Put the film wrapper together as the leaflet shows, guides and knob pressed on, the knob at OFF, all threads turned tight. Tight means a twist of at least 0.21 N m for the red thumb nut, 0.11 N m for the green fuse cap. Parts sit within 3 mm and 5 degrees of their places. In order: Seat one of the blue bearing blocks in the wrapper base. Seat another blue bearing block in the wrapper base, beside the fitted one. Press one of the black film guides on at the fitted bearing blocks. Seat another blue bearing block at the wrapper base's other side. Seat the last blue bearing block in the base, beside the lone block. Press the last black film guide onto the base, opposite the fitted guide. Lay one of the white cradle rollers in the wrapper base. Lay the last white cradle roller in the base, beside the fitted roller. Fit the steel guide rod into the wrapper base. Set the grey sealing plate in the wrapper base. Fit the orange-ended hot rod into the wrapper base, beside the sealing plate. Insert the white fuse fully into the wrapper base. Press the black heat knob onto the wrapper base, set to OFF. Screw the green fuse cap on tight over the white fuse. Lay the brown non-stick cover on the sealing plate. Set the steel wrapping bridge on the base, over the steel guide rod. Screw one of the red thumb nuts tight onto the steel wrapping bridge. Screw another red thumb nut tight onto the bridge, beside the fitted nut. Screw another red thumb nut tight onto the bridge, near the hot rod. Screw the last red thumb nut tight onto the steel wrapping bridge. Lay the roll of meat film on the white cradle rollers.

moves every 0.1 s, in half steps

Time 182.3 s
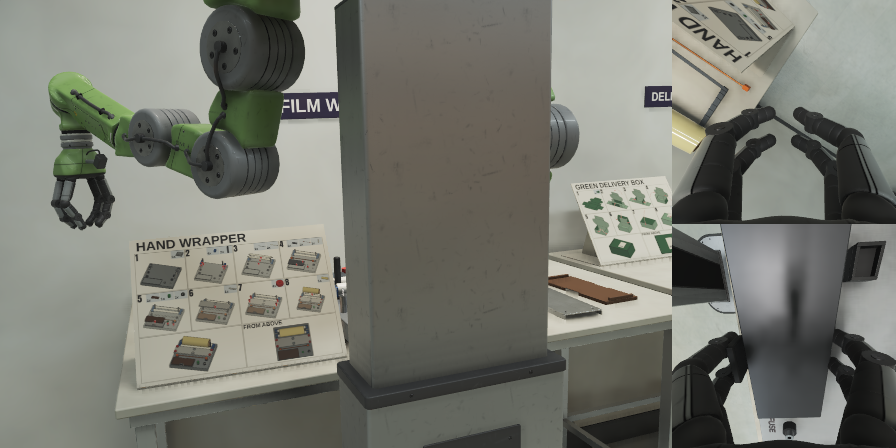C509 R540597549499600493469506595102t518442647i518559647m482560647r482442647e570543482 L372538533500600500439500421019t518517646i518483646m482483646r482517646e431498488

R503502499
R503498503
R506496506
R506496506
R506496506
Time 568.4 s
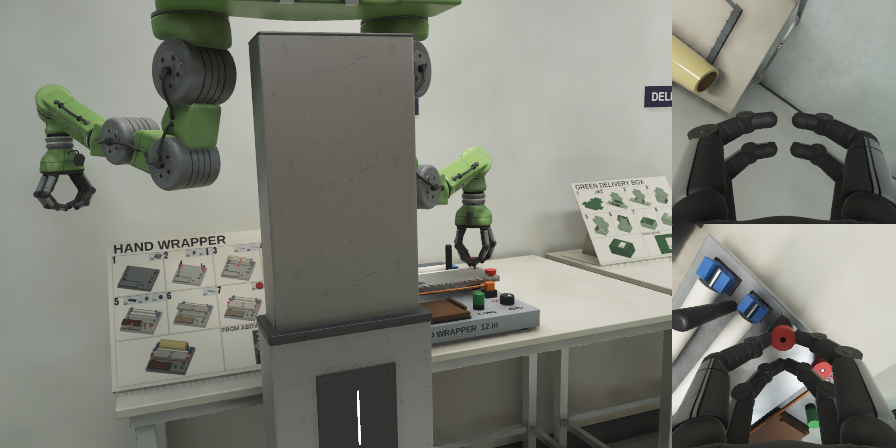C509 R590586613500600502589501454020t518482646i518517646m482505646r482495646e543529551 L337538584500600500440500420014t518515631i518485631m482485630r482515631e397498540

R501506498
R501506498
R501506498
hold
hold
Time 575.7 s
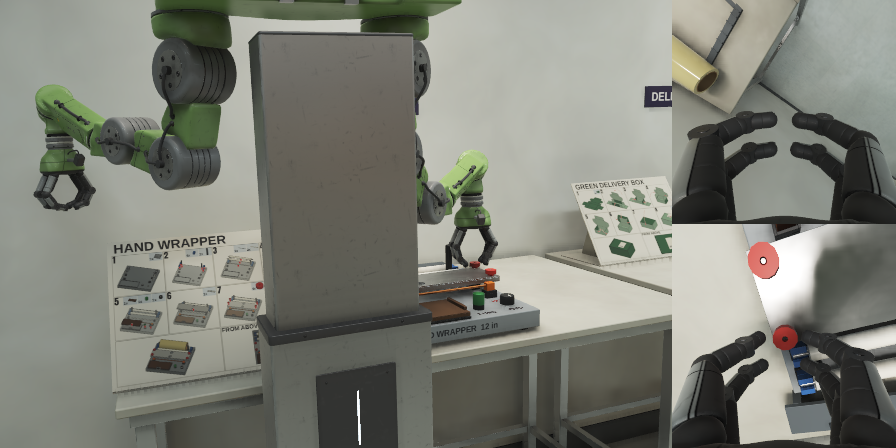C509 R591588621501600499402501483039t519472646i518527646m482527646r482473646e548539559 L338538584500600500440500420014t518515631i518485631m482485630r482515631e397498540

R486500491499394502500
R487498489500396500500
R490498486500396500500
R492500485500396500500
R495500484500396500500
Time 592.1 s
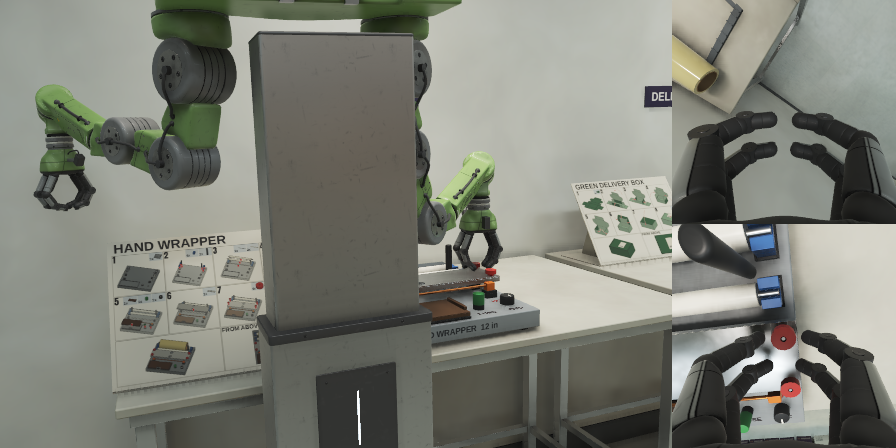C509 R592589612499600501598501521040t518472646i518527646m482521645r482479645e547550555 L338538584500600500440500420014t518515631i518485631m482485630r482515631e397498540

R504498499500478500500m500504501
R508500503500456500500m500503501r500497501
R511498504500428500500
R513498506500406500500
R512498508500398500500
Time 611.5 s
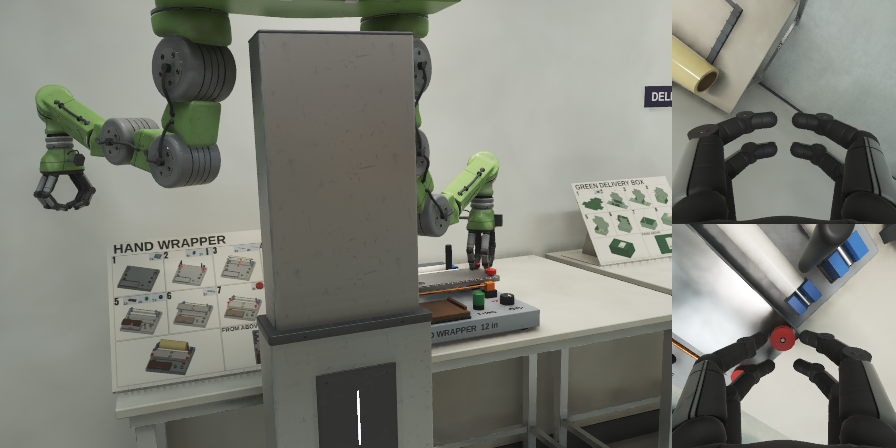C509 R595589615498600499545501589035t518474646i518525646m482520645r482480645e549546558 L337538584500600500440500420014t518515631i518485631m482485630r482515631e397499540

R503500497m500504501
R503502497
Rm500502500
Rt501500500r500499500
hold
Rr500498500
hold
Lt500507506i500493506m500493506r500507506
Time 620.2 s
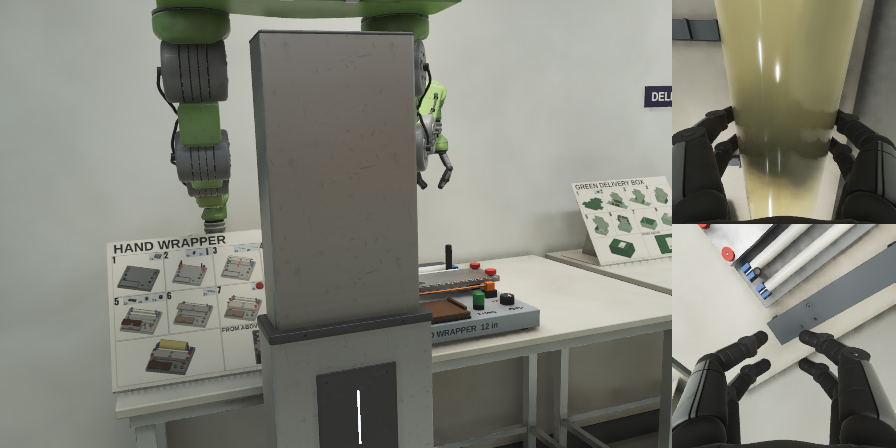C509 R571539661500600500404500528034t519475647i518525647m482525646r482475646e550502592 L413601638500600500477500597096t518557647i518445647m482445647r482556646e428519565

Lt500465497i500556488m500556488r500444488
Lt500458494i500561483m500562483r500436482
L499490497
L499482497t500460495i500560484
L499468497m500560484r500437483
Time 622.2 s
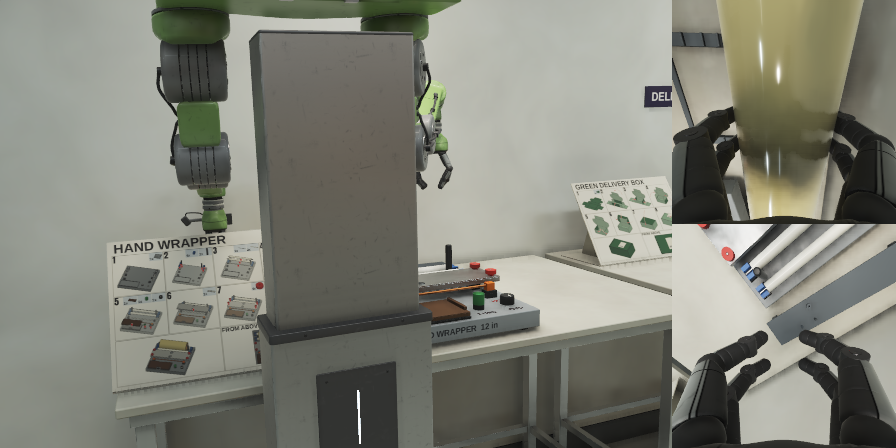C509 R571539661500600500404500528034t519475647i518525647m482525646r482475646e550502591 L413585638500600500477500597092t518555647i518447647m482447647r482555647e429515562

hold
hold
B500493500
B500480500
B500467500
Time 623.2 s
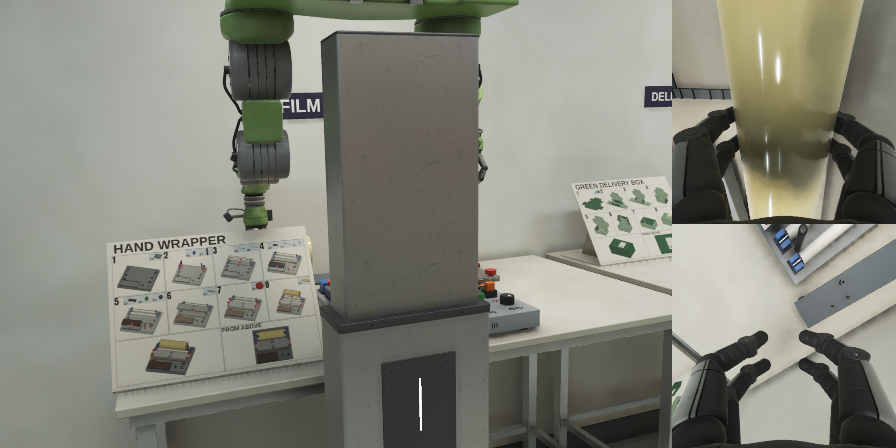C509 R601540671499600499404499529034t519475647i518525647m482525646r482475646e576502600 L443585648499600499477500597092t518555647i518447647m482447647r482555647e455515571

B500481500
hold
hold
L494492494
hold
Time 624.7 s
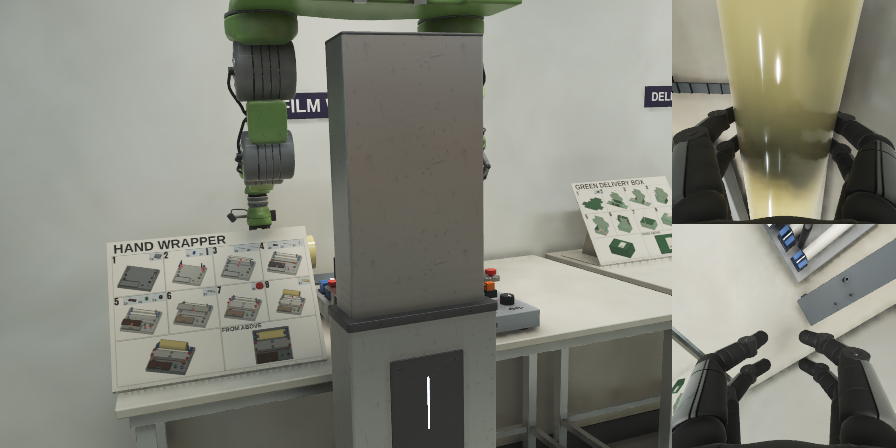C509 R601539671500600500404500528034t519475647i518525647m482525646r482475646e580502601 L444585648500600500477500597092t518555647i518447647m482447647r482555647e459515572

hold
L516482491
L535472484
L564466477500498500500
L586462470
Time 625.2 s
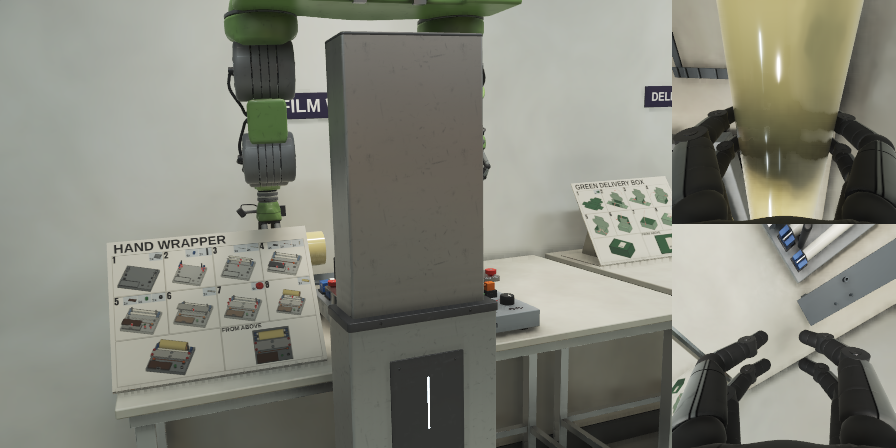C509 R601539671500600500404500528034t519475647i518525647m482525646r482475646e580502601 L454581646500600500476500597092t518555647i518447647m482447647r482555647e463515569

L601462464500498500500
L602460464500498500500
L602462464500498500500
L600462466500498500500
L600464466499496497500
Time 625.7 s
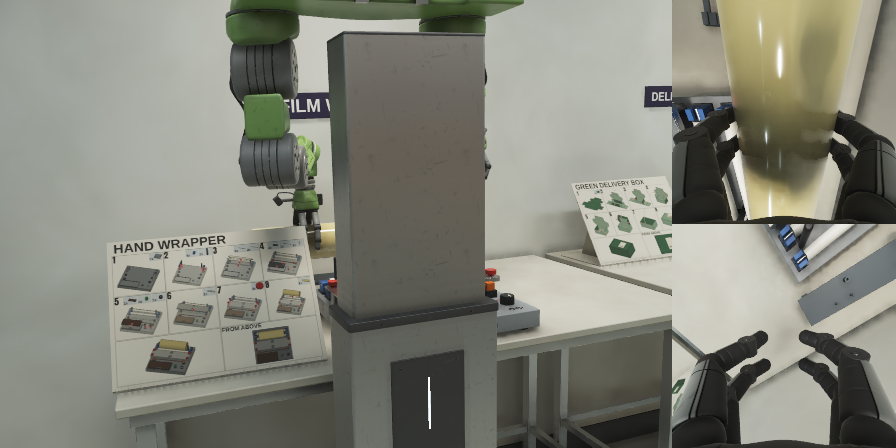C509 R602539671500600500404500528034t519475647i518525647m482525646r482475646e580502601 L481573637499600500474499597092t518555647i518447647m482447647r482555647e473517560

L599462468
L600462466498498499500
L600462466500498500500
L601464464
L600462466501498498500
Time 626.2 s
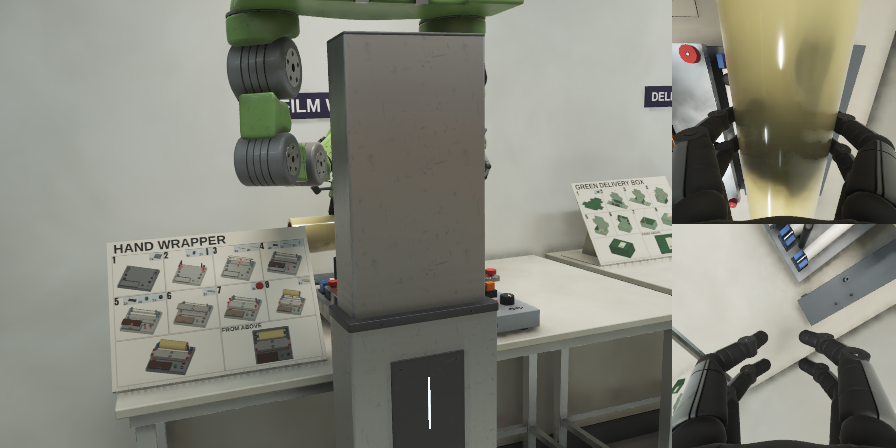C509 R602539671500600500404500528034t519475647i518525647m482525646r482475646e580502601 L505566629499600500472500596092t518555647i518447647m482447647r482555647e482515556

L600462466e538482500
L598462465500498500500e539480502
L598464465498496499500e542480506
L593468468e542484508
L574488474e532492504
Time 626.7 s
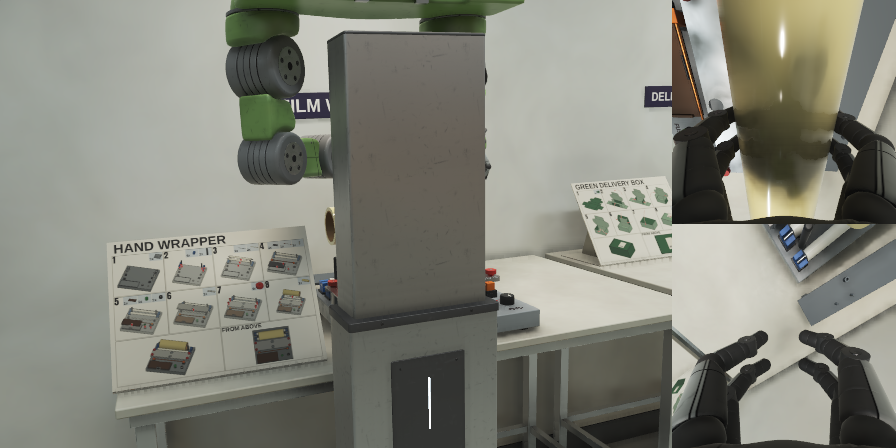C509 R602539671500600500404500528034t519475647i518525647m482525646r482475646e580502601 L534558621499600500469500595092t518555647i518447647m482447647r482555647e493511556

L546514482e520504503
L520524490e508512501
L504520495
L496508499
hold
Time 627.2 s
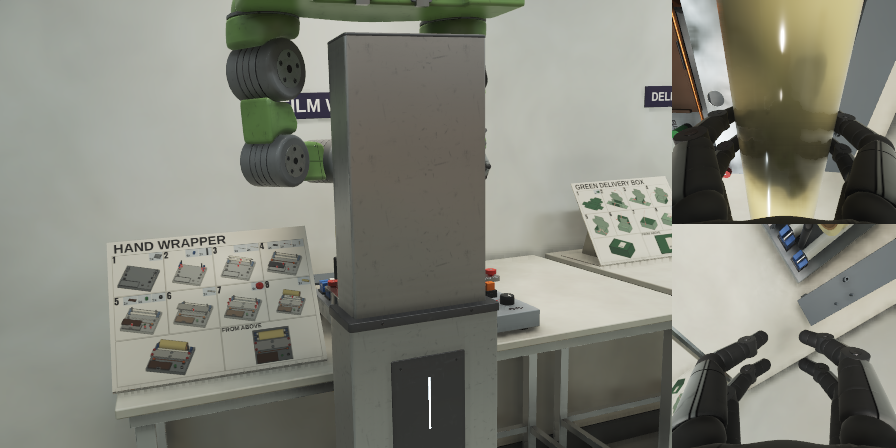C509 R601539671500600500404500528034t519475647i518525647m482525646r482475646e580502602 L538564619499600499469501595092t518555647i518447647m482447647r482555647e496514556

L497492497
hold
hold
hold
hold
L497496497
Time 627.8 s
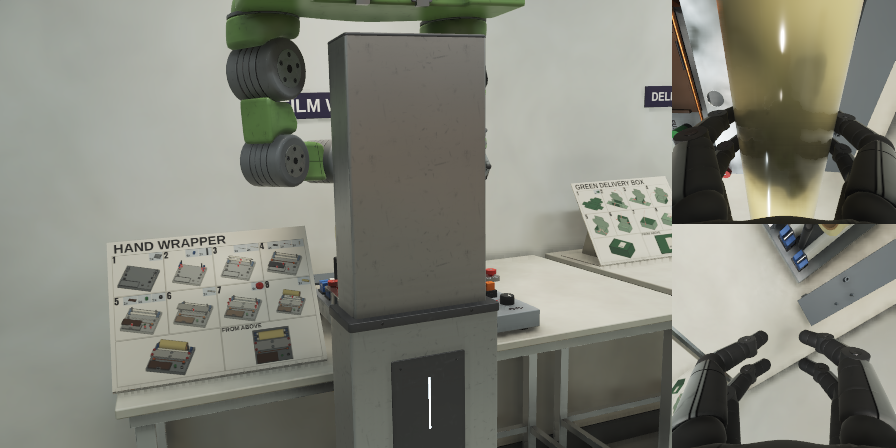C509 R602539671500600500404500529034t519475647i518525647m482525646r482475646e580502602 L538564619500600499469501595092t518555647i518447647m482447647r482555647e496514556

L497500497502498501500
L497506497
L499512496
L499516496
L499516497501500498500
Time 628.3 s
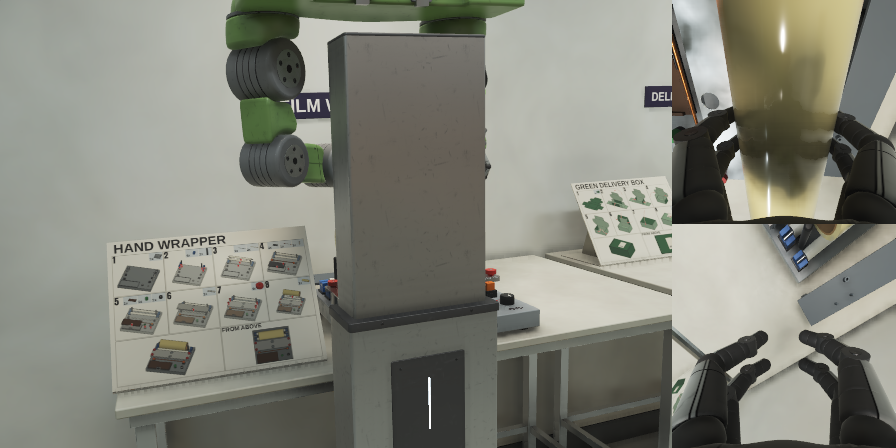C509 R602539671500600500404500528034t519475647i518525647m482525646r482475646e580502602 L538568619499600500469500595092t518555647i518447647m482447647r482555647e496517555

L499516497
L499518497
L499516496
L499516496
L499516496
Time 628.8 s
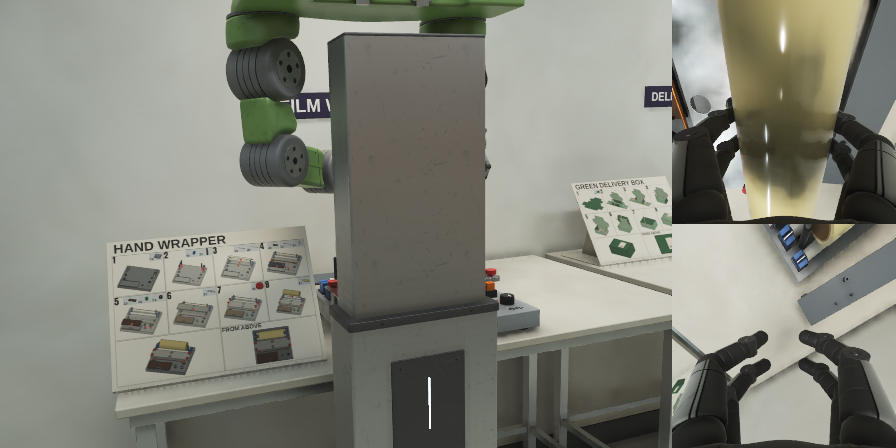C509 R602539671500600500404500528034t519475647i518525647m482525646r482475646e580502602 L538575619500600500468500595092t518555647i518447647m482447647r482555647e495520555

L497516497
L497516497
L499518497
L499516497
L499512496
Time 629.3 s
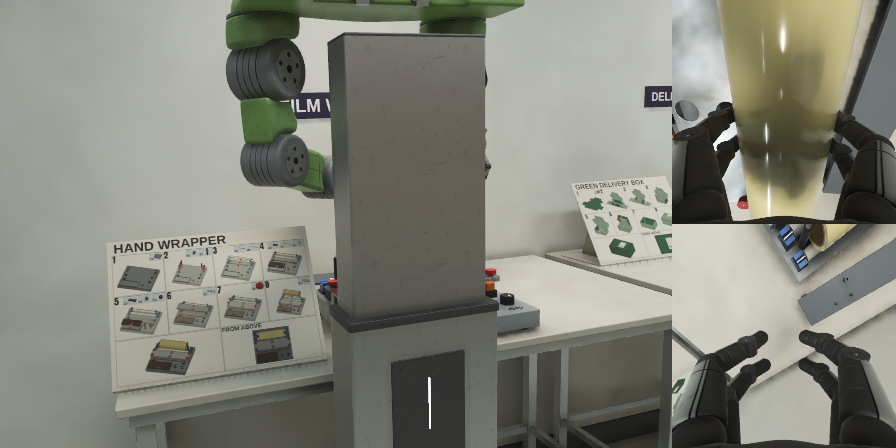C509 R602539671500600500404500528034t519475647i518525647m482525646r482475646e580502602 L538583619500600500469500595092t518555647i518447647m482447647r482555647e495523555

L499504496
hold
L497494495
hold
hold
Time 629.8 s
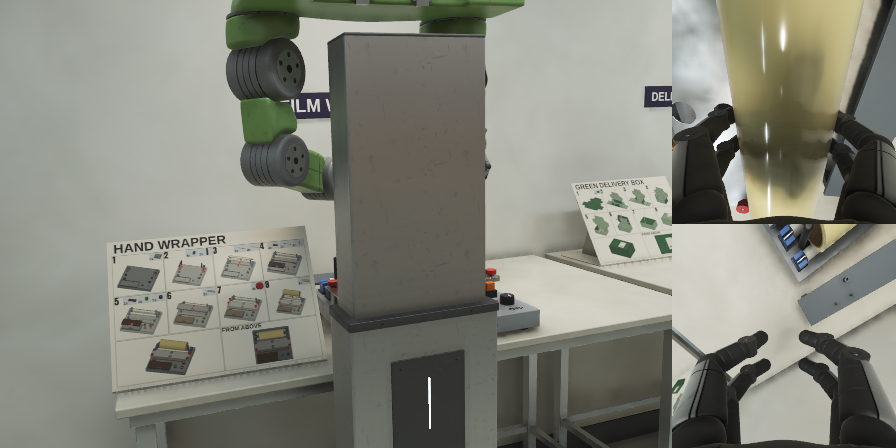C509 R602539671500600500404500528034t519475647i518525647m482525646r482475646e580502602 L538584619500600500469500595092t518555647i518447647m482447647r482555647e495523555

hold
L499500496t500484500i500526499m500526499r500472499
Lt500501500i500500501m500500501r500500501
L497500495i500499500m500499500r500501500
Lt500501500i500498500m500499500r500501500
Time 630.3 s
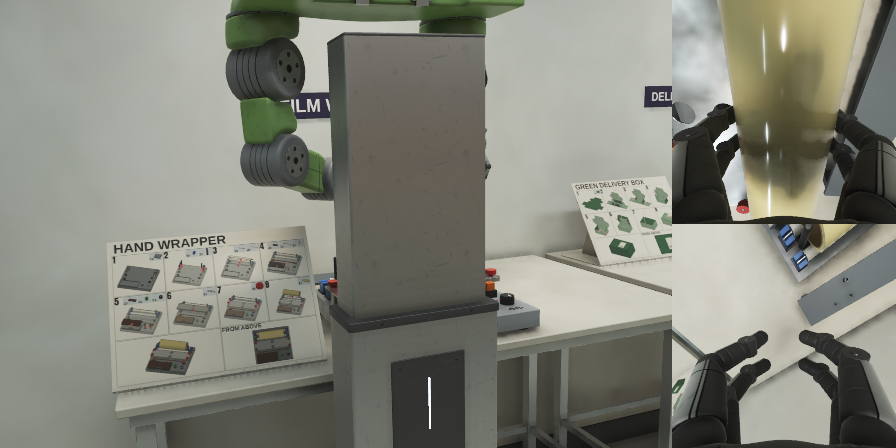C509 R601539671500600500404500528034t519475647i518525647m482525646r482475646e580502602 L538584619500600500469500595095t518557647i518445647m482445647r482556647e495524555

Lt500501500i500499500m500499500r500501500
Lt500502500i500498500m500498500r500501500
Lt500508500i500492500m500491500r500508500
hold
Lt500504500m500494500r500505500
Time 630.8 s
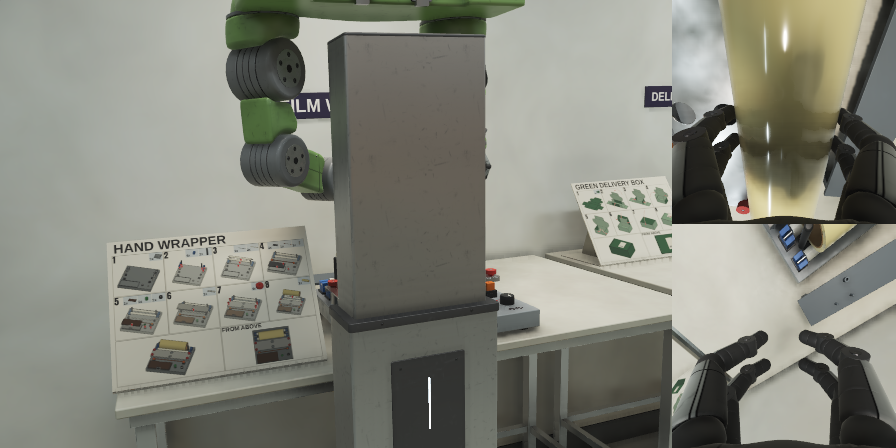C509 R602539671500600500404500528034t519475647i518525647m482525646r482475646e580502602 L538584619500600500469500595110t518565647i518438647m482438647r482564647e495524555

hold
Lt500498500r500499500
hold
L499498497
L499496497
hold
L499496497
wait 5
L501498498
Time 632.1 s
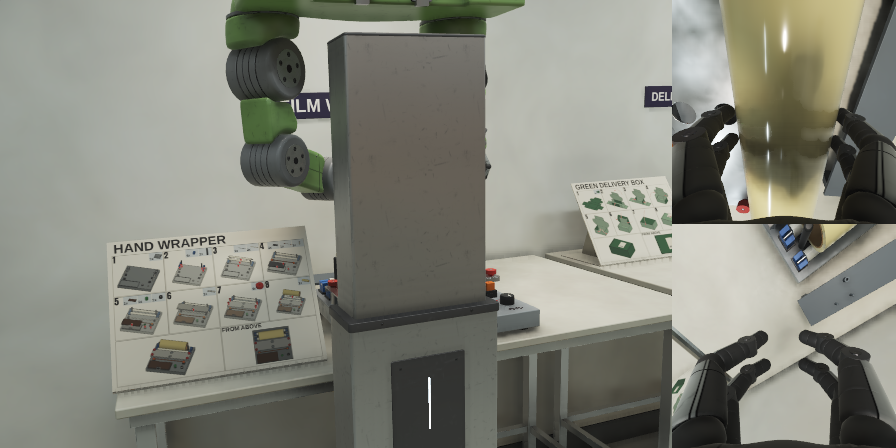C509 R602539671500600500404500528034t519475647i518525647m482525646r482475646e580502602 L538584619500600500469500595111t518564647i518436647m482436647r482564647e495523555

hold
hold
hold
L499478497
L494456498
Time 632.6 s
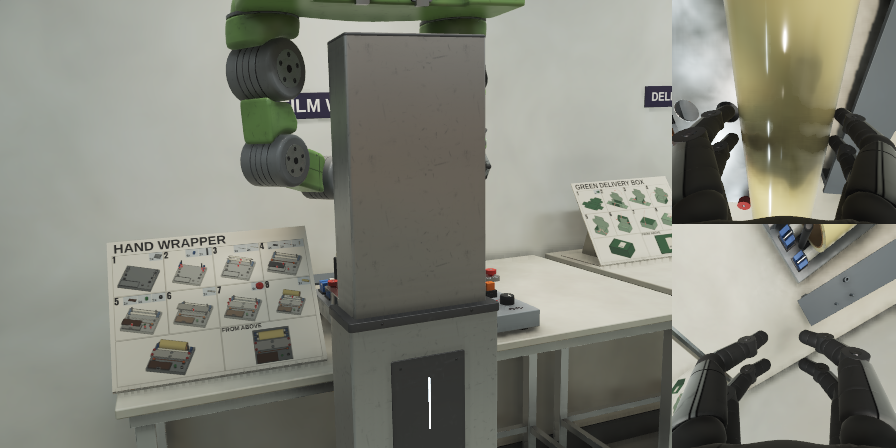C509 R602539671500600500404500528034t519475647i518525647m482525646r482475646e580502602 L538581619500600500469500595111t518564647i518436647m482436647r482564647e495523555

L480434497500494500500
L457428496500484500500
L429436498500474500500e470476490
L406456498499468502500e461482485
L397468499499464502500
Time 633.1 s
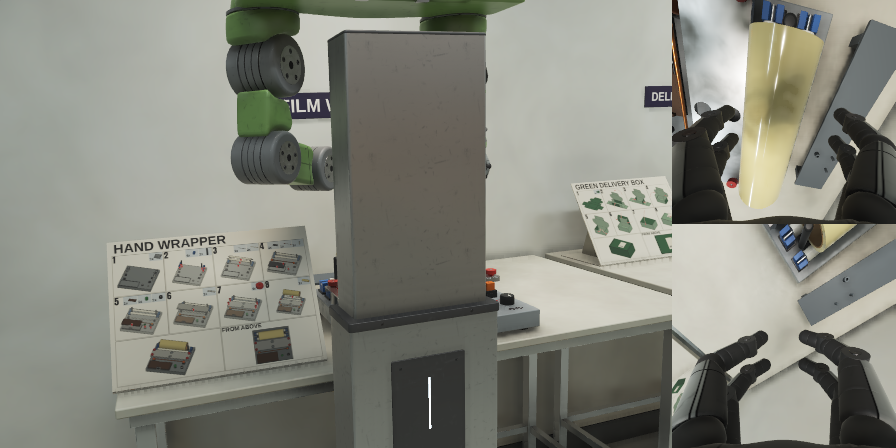C509 R602539671500600500404500528034t519475647i518525647m482525646r482475646e580502602 L522566619500600500450500587111t518564647i518436647m482436647r482564647e489518552

L393474498499462502500
L393474498499462502500
L395474499499462502500
L395474499499462502500
L393474498499462502500
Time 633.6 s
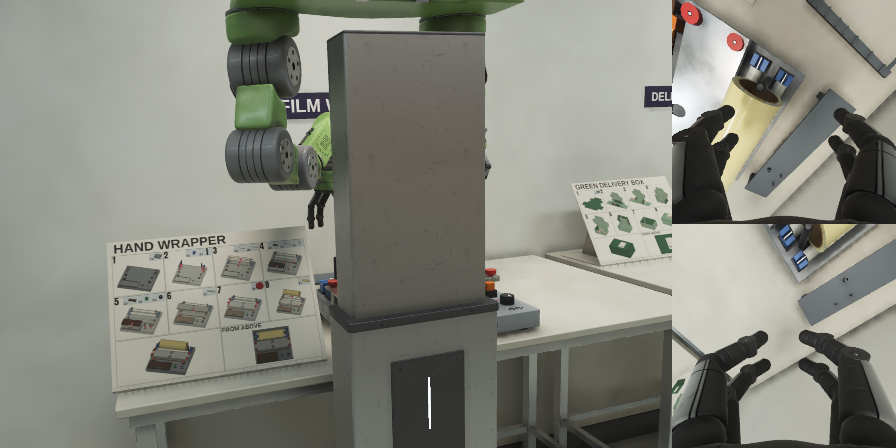C509 R602539671500600500404500528034t519475647i518525647m482525646r482475646e580502602 L495559620500600500424500565111t518564647i518436647m482436647r482564647e478516547

L393476498499462502500
L393476498500462500500
L393474498500462500500
L393474498499464502500e472494510
L393474498499464502500e472496516
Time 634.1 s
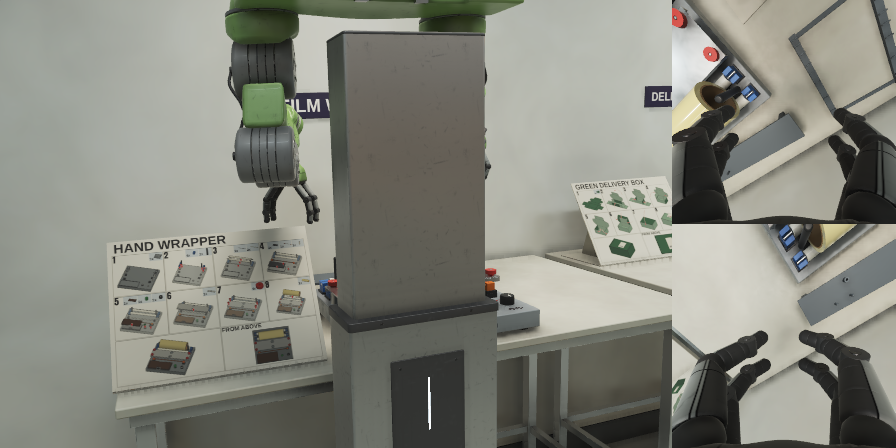C509 R601539671500600500404500528034t519475647i518525647m482525646r482475646e580502602 L467553620500600500406500535111t518564647i518436647m482436647r482564647e470514546

L395474499499462502500
L395474499499462502500
L396476497499462502500
L396476495499464502500
L395476492499464502500
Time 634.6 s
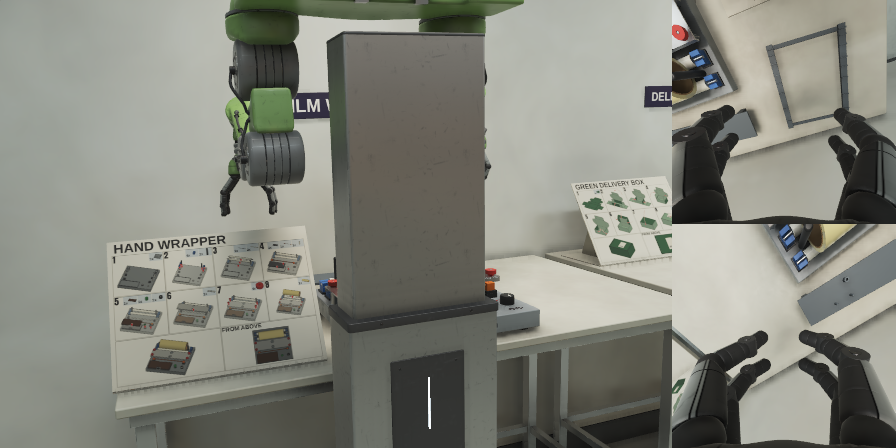C509 R602539671500600500404500529034t519475647i518525647m482525646r482475646e580502602 L442547620500600500400500505111t518564647i518436647m482436647r482564647e461510550

L396476489500462500500
L397478487502462501500
L398480485501464503500
L399480481499464502500
L400482477499464502500e453480514
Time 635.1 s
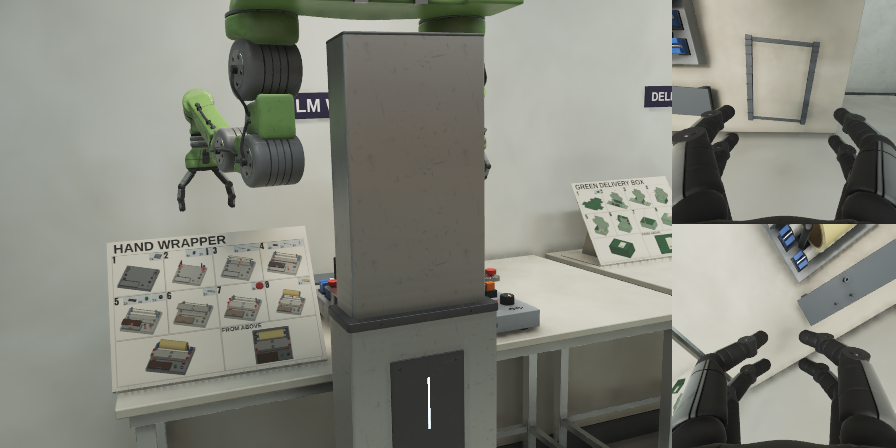C509 R601539671500600500404500528034t519475647i518525647m482525646r482475646e580502602 L414541617500600500404500471111t518564647i518436647m482436647r482564647e450506554

L399484473501464503500e454476506
L402486465501462503500e456476500
L403490457500462500500e455476496
L405494449500464500500e456478492
L408496442501464503500e458482486
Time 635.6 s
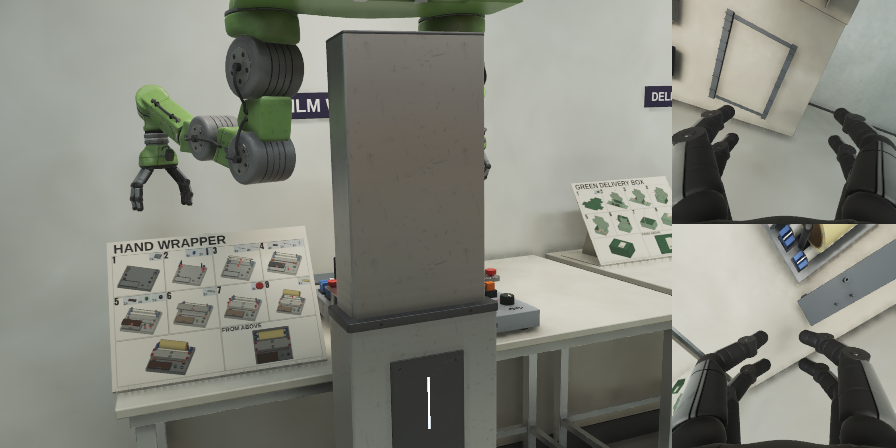C509 R601539671500600500404500528034t519475647i518525647m482525646r482475646e580502602 L385538606501600500422500437111t518564647i518436647m482436647r482564647e437499554

L411498439501464503500
L416498443499466502500
L433498455499474502500
L454498468499482502500
L478498482
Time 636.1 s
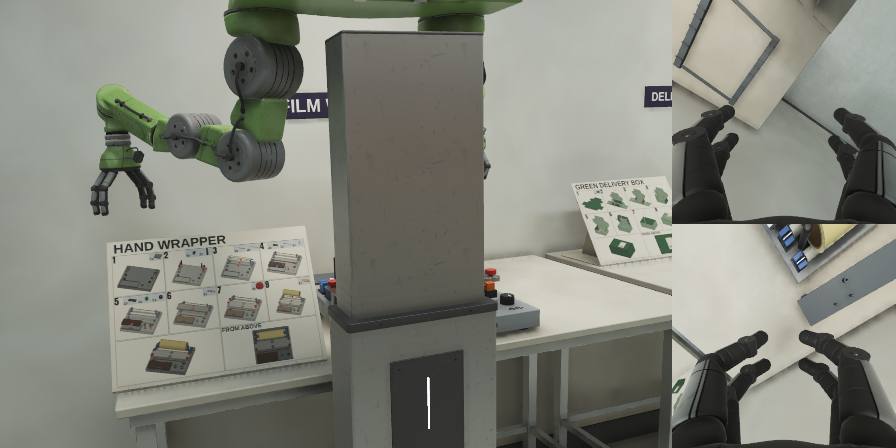C509 R601538671500600500404500528034t519475647i518525647m482525646r482475646e580502602 L367538595500600499440500420111t518564647i518436647m482436647r482564647e427497550

hold
hold
L503498499
hold
hold
hold
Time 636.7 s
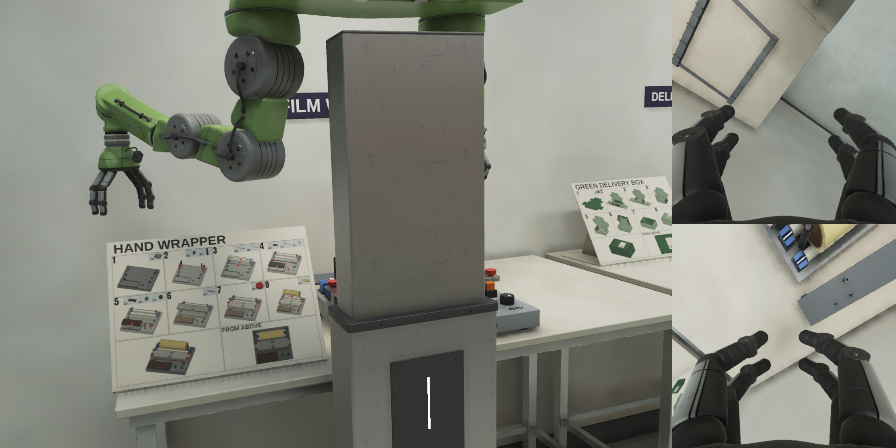C509 R601538671500600500404500528034t519475647i518525647m482525646r482475646e580502602 L367538595500600499439499420111t518564647i518436647m482436647r482564647e427497550

hold
hold
L503498499
hold
hold
L503500497
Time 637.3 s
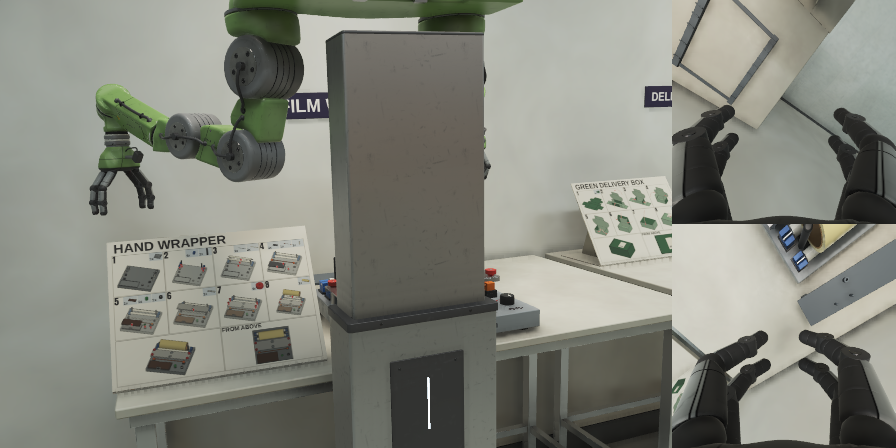C509 R601538671500600500404500528034t519475647i518525647m482525646r482475646e580502602 L368538595500600499439499420111t518564647i518436647m482436647r482564647e427497550

hold
hold
L501498498
hold
hold
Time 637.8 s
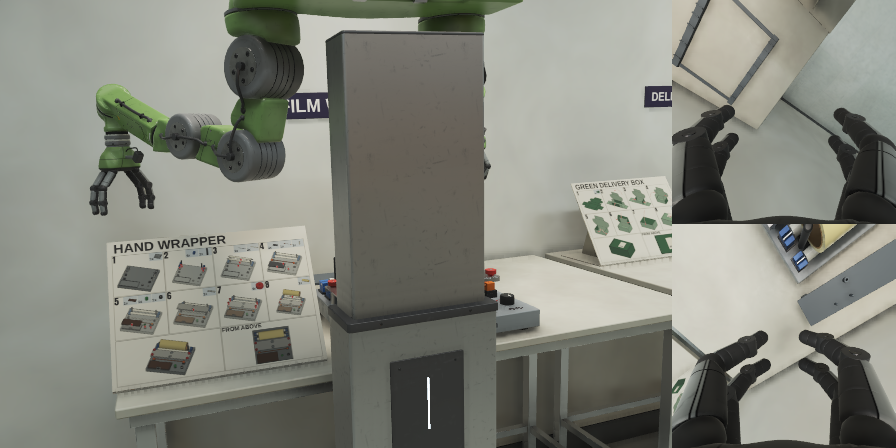C509 R601538671500600500404500528034t519475647i518525647m482525646r482475646e580502602 L368538595500600499439499420111t518564647i518436647m482436647r482564647e427497550

hold
hold
hold
hold
hold
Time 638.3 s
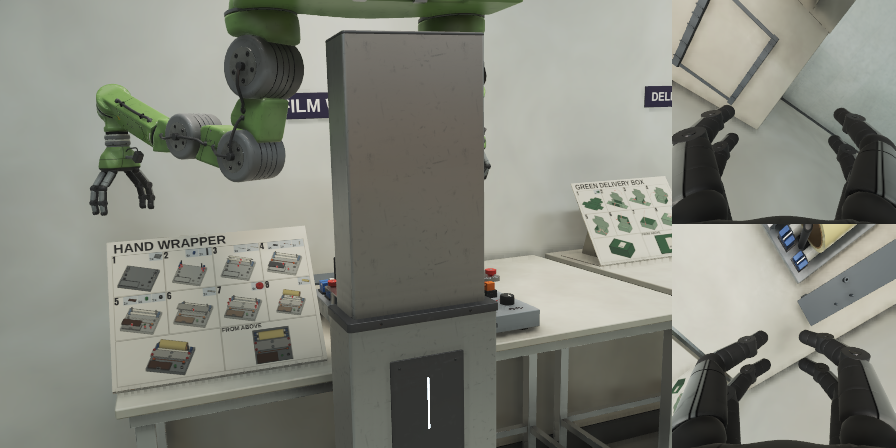C509 R601538671500600500404500528034t519475647i518525647m482525646r482475646e580502602 L368538595500600499439499420111t518564647i518436647m482436647r482564647e427497550

done
